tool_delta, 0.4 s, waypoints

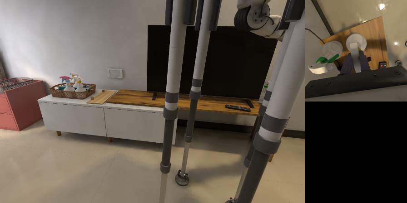R 966 304 1113, 0 100 1, -27 1 -96, 19. Base. Camera 905, 1 38 93, 100 -3 0

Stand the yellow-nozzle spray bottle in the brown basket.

R476522472500500500481 B500500500
